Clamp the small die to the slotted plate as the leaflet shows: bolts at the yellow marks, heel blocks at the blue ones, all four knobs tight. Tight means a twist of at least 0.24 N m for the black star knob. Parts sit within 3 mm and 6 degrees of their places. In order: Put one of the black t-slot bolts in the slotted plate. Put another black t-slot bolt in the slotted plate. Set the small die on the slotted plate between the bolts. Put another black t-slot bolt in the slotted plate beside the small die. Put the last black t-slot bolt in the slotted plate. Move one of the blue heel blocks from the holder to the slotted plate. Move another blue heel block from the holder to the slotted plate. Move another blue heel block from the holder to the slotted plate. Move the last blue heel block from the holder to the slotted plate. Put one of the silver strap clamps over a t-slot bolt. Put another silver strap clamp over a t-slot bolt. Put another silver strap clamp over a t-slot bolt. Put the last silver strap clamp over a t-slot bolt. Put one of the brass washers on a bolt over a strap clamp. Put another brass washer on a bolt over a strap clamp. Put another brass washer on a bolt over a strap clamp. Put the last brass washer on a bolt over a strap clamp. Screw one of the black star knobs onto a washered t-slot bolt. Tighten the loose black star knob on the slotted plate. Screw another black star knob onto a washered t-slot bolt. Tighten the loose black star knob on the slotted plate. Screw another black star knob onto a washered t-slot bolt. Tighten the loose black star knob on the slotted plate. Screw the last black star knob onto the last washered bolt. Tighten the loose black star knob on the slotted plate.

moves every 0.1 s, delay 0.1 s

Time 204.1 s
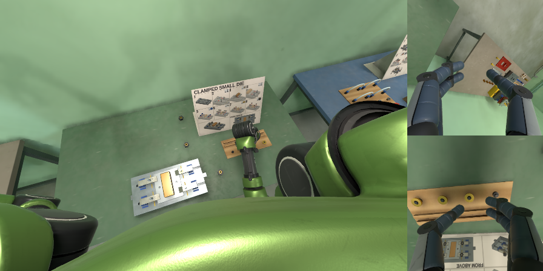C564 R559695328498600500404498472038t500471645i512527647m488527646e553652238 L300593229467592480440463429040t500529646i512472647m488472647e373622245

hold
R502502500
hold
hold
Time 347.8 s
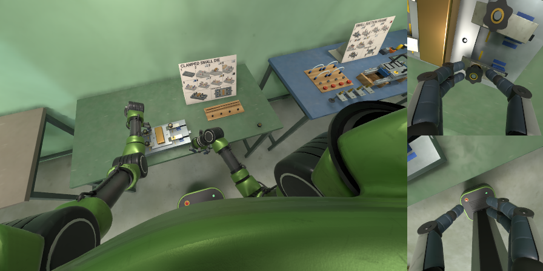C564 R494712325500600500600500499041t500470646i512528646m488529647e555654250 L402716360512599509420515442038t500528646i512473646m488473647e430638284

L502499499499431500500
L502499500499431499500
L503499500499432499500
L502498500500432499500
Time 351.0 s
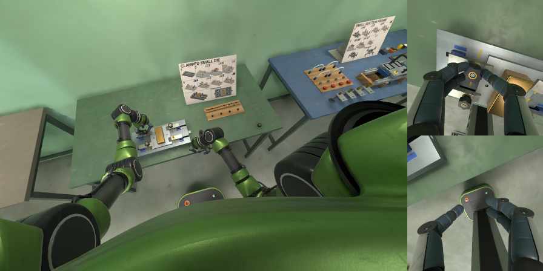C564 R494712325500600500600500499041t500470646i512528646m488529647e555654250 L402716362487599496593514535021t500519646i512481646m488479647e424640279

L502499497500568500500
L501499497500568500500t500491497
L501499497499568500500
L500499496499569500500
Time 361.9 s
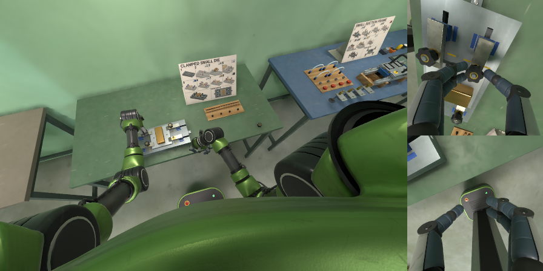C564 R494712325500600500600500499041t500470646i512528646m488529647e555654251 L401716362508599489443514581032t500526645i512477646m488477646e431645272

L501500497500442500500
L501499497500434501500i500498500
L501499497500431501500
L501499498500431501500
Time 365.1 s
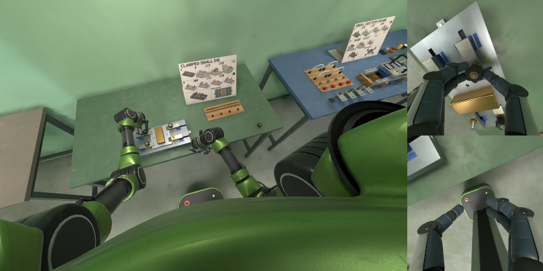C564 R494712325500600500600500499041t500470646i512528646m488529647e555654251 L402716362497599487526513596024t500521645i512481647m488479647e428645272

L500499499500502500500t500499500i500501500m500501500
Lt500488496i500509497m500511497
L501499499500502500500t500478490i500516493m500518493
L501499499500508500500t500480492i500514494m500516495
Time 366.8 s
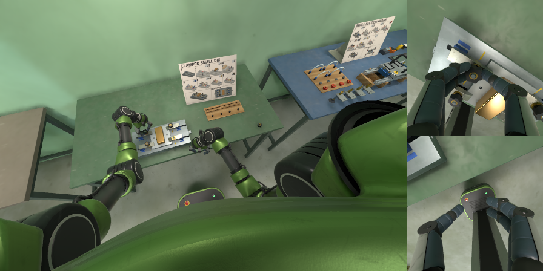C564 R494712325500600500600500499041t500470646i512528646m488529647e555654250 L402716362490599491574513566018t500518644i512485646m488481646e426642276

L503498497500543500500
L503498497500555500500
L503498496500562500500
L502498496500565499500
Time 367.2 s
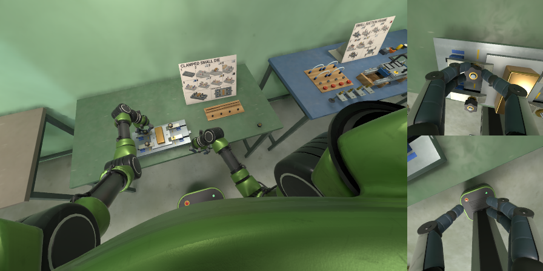C564 R494712325500600500600500499041t500470646i512528646m488529647e555654250 L403716362486599498597514519018t500518644i512485646m488481646e424639280

L502498496500566499500
L501498496500566500500
L501498496500565500500
L500498496500565500500
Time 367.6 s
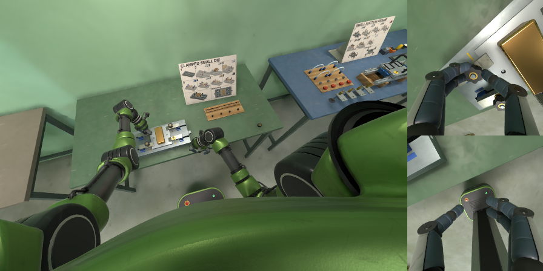C564 R494712325500600500600500499041t500470646i512528646m488529647e555654250 L403716361489599509581514443018t500518644i512485646m488481646e422634287

L500498496499566500500
L499498496500566500500
L499498497500566500500
L498498497500564500500
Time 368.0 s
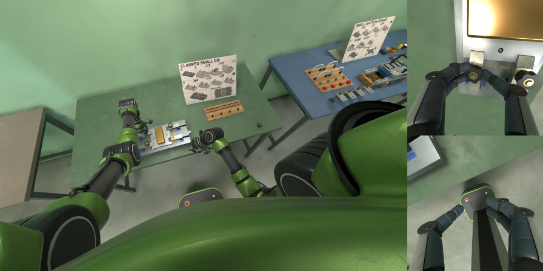C564 R494712325500600500600500499041t500470646i512528646m488529647e555654250 L403716361499599514516514402018t500518644i512484646m488481646e424631291

L499498497500556501500
L499498498500546501500
L499498498500536501500
L499498499500529501500
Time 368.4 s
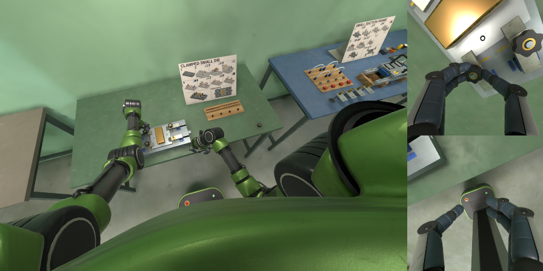C564 R494712325500600500600500499041t500470646i512528646m488529647e555654250 L402716360507599512454514412018t500518644i512484646m488481646e427634289

L500498498500522501500
L500498498500516500500
L500498498501510500500
hold
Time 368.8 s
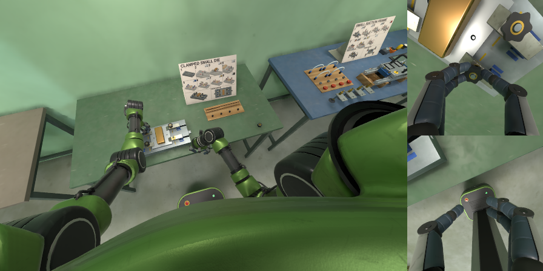C564 R494712325500600500600500499041t500470646i512528646m488529647e555654250 L402716360510599509433513427018t500518644i512484646m488481646e429636287

hold
L501498499500501500500
hold
hold
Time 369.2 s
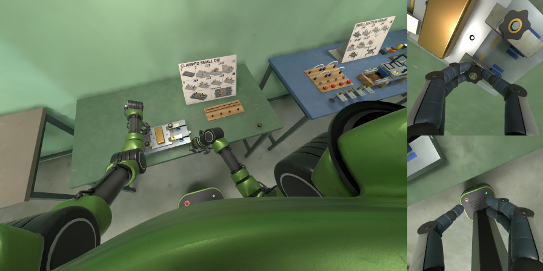C564 R494712325500600500600500499041t500470646i512528646m488529647e555654250 L402716360510599510432514428018t500518644i512484646m488481646e429637286

hold
L500498499501521500500
L499498499501539500500
L499498499501545500500
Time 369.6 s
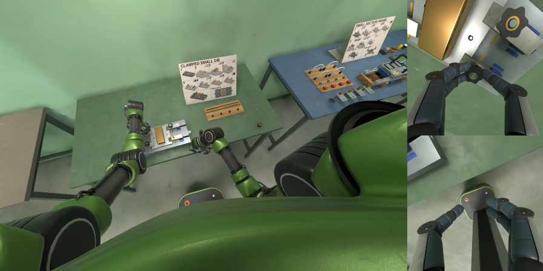C564 R494712325500600500600500499041t500470646i512528646m488529647e555654250 L402716360511599509424514437018t500518644i512484646m488481646e429637286

L499498500500536501500
L500498500500525501500t500474487m500526489
L500498499500517501500
L500498499501511500500
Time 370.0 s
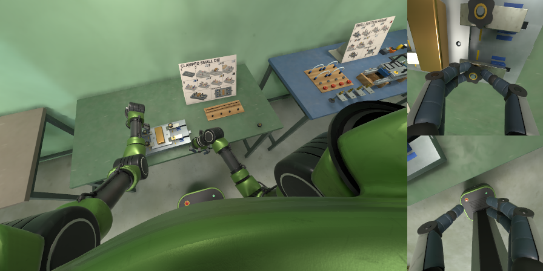C564 R494712325500600500600500499041t500470646i512528646m488529647e555654250 L401716360513599503405514471019t500518644i512484646m488481646e431640281

L500498500
hold
hold
R510500504500497500500t500498500i500502500m500502500 Lt500486494i500512495m500514495
R521500511500494500500 Lt500501500i500501500m500501500
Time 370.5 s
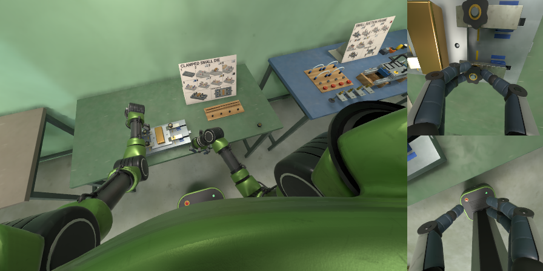C564 R494712325500600500600500499041t500470646i512528646m488529647e555654250 L401716360514599503404514476019t500518644i512484646m488480646e431641281

R537501520500488499500 Lt500502500i500499500m500499500
R549501527500482499500 Lt500502500i500497500m500497500
R559502532501472498500 L500498500t500503500i500496500m500497500
R563502534502463498500 L501497500t500507501i500490500m500493500
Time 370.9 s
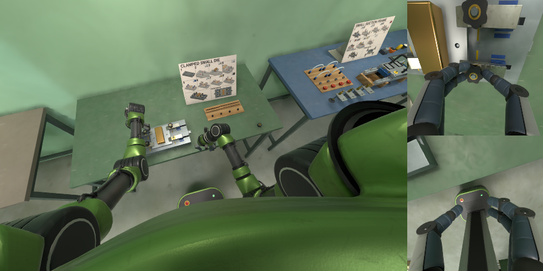C564 R505712331501600500599499512044t500469646i512530647m488530647e552654253 L401716361513599503404514477024t500521644i512482646m488478647e431641281

R564502534508455496500 L501489499t500509501i500489500m500493500
R562501531516450495500 L500480498i500492500m500495500
R555501526522447492500 L496470494500501501500t500503500m500498500
R548501520525446488500 L491466487500504502500
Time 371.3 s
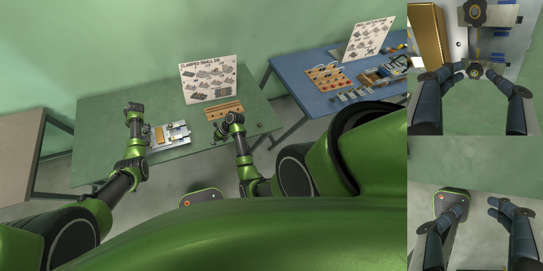C564 R527713343502599510581493558044t500468646i512530647m488530647e549655261 L401713360514599503403514478040t500529645i512472646m488471647e431641279

R540500517522445484500 L479466475499510504500
R535500516517443482500 L467469464499515507500
R532500516509442480500 L460474458499518508500
R530500516502441480500 L459480458499517508500
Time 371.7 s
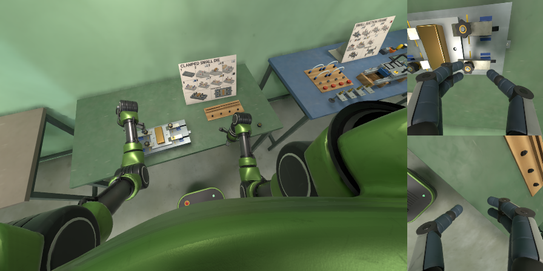C564 R542713351500593537527464589044t500468646i512530647m488530647e549655260 L395701354509600502401509488042t500530645i512471646m488471647e431645272

R531500517494441481500 L466489465499512507500
R533500519487442483500 L476496474
R536500522480444487500 L487500485
R539500524476445490500
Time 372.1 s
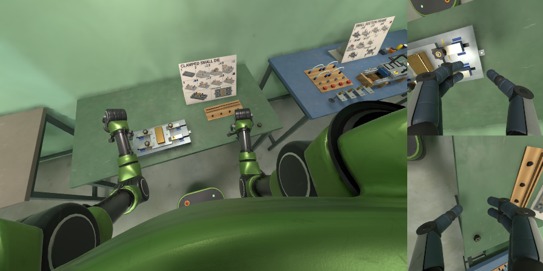C564 R553714358494594532454469583044t500468646i512530647m488530647e550654268 L382696342501600500400501504042t500530645i512471646m488471647e431650261

R542500525481444493500
R544500525490441496500
R547500525498438499500
R551500526501437500500
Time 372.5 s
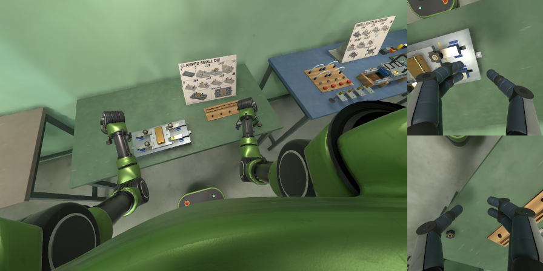C564 R567715365489599504408489539044t500468646i512530647m488530647e551652283 L381697339501600500400501504042t500530645i512471646m488471647e431650259

R557501529502439500500
R561503533502443500500
R562509535501451500500
R558514533501459500500
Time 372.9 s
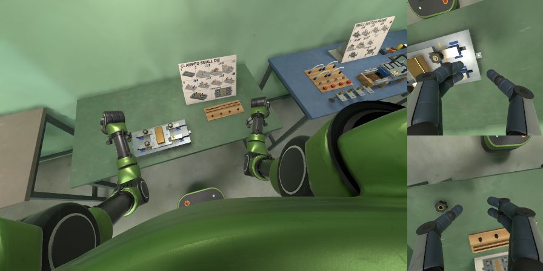C564 R586715375487599495407486467044t500468646i512530647m488530647e556650289 L381697340501600500400501504042t500530645i512471646m488471647e431650260

R543518525502469500500
R527518515502479500500
R512512506502488499500
R504505502
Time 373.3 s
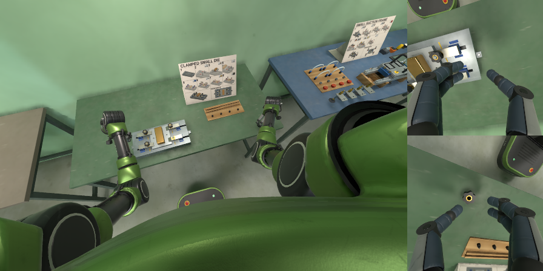C564 R602721384490599490428485432044t500468646i512530647m488530647e564645298 L381697339501600500400501504042t500530645i512471646m488471647e431650259

hold
hold
hold
hold
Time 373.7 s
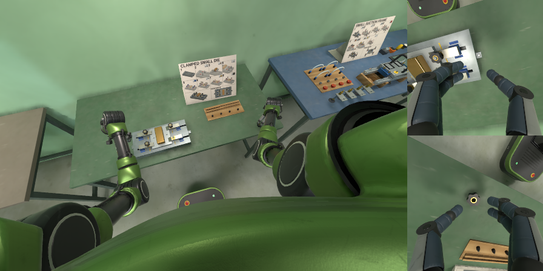C564 R604723385491599490431487428044t500468646i512530647m488530647e565644300 L381697340501600500400501504042t500530645i512471646m488471647e431650259

hold
R499506499
R499513499500499501500t500504500i500496500m500496500
R499520499t500504499i500498500m500498500
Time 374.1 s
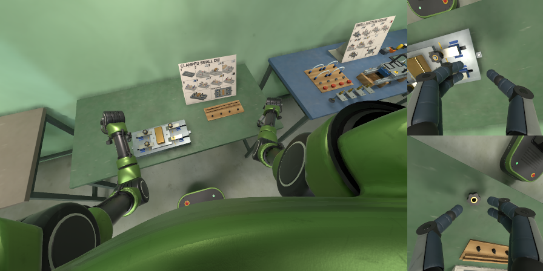C564 R603724385491599490431487428044t500468646i512530647m488530647e565644300 L381697340501600500400501504042t500530645i512471646m488471647e431650259

R500523499500498500500t500504500i500497500m500497500
R500521499t500503499i500498500m500498500
R499517499t500506499i500496499m500495499
R499510499t500499500i500499500m500499500
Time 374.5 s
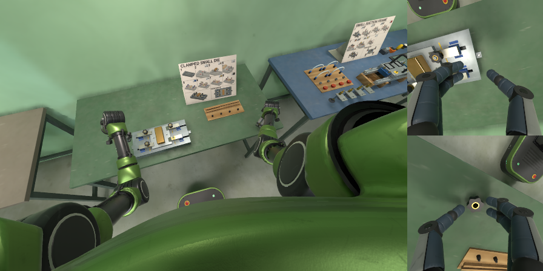C564 R603731385491599490433486427038t500473645i512527646m488528647e567642303 L381697340501600500400501504042t500530645i512471646m488471647e431650259

Rt500499500
Rt500497501
Rt500503500i500497500m500496500
Ri500496500
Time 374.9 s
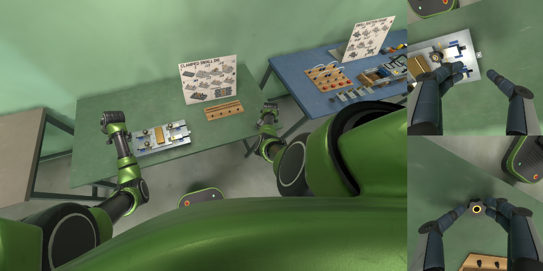C564 R603734385491599490433486427035t500473645i512526646m488526646e567642304 L381697340501600500400501504042t500530645i512471646m488471647e431650259

Rt500505500i500495500m500495500
Rt500504500i500496500m500496500
Rt500504500i500496500m500496500 L500499499
Rt500504500i500495500m500496500
Rt500500501i500499500m500500501
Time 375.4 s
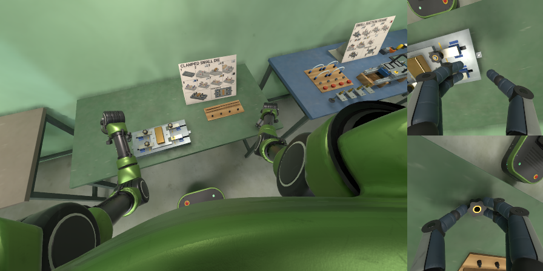C564 R603734385491599490433486427025t500478645i512521647m488520647e567642304 L381697340501600500400501504042t500530645i512471646m488471647e431650259

Rt500503499i500498499m500498499
Rt500506497i500496498m500495498
Rt500509497i500494498m500493498
R500499499t500508497i500494498m500494498
Ri500493498
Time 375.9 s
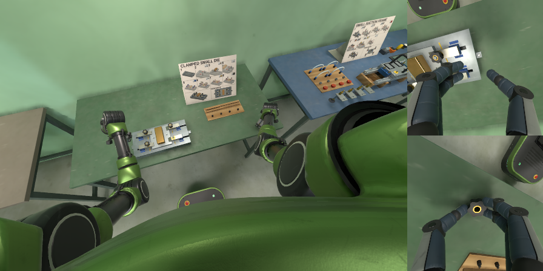C564 R603734385491599490433486427023t500479645i512521646m488519646e567642304 L381697340501600500400501504042t500530645i512471646m488471647e431650259

hold
Rt500505499i500495499m500496499
hold
hold
hold
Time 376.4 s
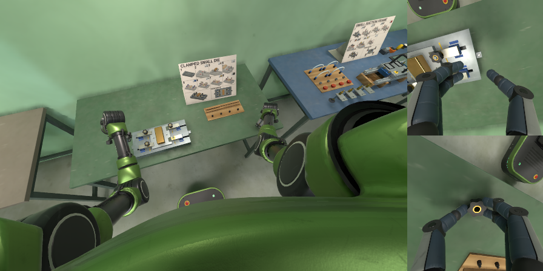C564 R603734385491599490433486427023t500479645i512520646m488519646e567642304 L381697340501600500400501504042t500530645i512471646m488471647e431650259

hold
R499498498
hold
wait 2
R500487499
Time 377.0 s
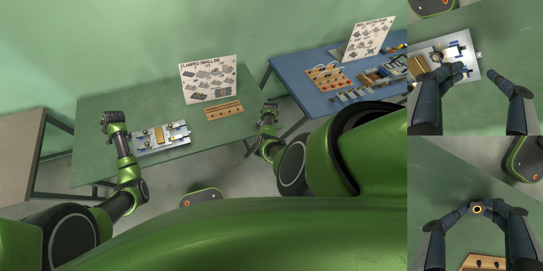C564 R603734385491599490433486427023t500479645i512520646m488519646e567642304 L381697340501600500400501504042t500530645i512471646m488471647e431650259

R497476498
R482465495500497500500
R464462490500493501500
R445465487500489500500t500507498m500495499
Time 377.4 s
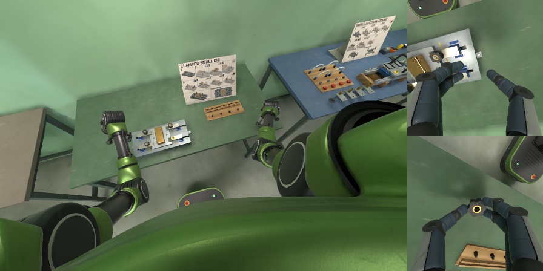C564 R600726384491599490434487426023t500479645i512520646m488519646e565644300 L381696340501600500400501504042t500530645i512471646m488471647e431650259

R434472484500486500500t500508497i500494498
R426480482500484500500m500494498
R424485482500482501500t500508497i500493498
R424488482499481501500t500508498m500493498
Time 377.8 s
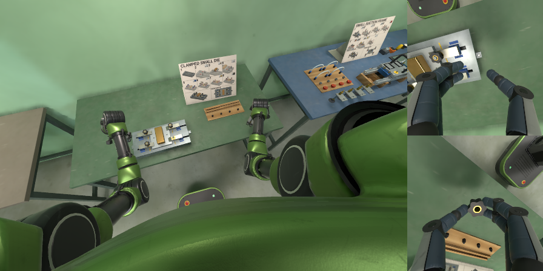C564 R577716380494599489448487416023t500480645i512521646m488519646e556650288 L381697340501600500400501504042t500530645i512471646m488471647e431650259

R424490482499480501500
R424491482499480501500
R423491482500479501500
R423490482500478501500
